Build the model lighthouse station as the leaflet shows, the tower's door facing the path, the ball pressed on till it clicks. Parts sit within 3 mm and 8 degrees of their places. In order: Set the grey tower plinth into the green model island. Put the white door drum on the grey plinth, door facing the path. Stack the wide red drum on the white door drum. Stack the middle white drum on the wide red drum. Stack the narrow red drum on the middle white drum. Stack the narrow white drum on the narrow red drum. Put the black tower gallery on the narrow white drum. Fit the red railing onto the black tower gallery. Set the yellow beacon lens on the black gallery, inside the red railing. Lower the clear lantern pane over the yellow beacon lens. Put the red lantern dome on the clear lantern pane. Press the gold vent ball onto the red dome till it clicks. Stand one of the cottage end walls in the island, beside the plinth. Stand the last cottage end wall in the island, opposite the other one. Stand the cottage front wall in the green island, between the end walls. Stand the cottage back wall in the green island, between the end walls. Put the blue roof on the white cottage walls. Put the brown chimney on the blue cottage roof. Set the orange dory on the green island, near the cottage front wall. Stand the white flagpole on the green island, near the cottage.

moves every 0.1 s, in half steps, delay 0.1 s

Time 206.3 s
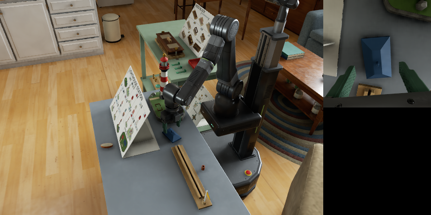C539 R511733492500600500582500558074e568611529

R501552503
R501540503
R502520501
R502506501
hold
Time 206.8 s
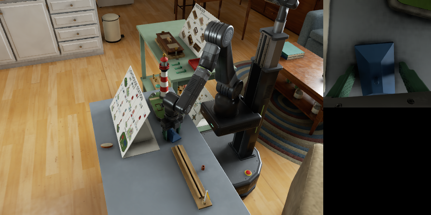C539 R511745492500600500582500558074e562615523

hold
R499498502500500500479
hold
hold
hold
hold
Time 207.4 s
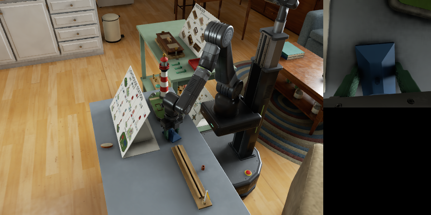C539 R511745492500600500582500558057e562615522

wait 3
R502478505
R504456512
R504432532499504502500
R506418552500510500500
R510414569500514500500
